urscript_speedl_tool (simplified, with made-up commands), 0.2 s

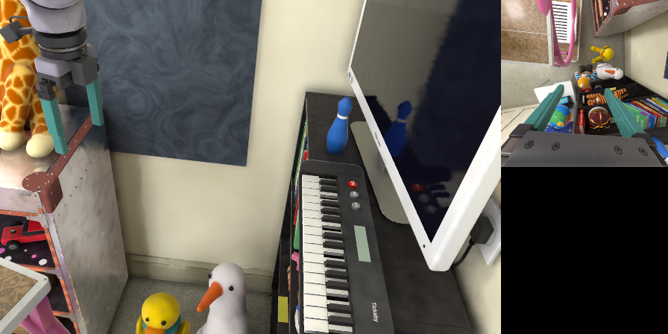R -245 416 590, 0 100 0, 36 0 93, 80. Camera 620, 5 62 78, 100 -8 0

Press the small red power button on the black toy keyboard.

speedl(in_tool([0.000, 0.000, 0.000, 0.00, 0.00, 0.00]), a=5)
rq_move(0)
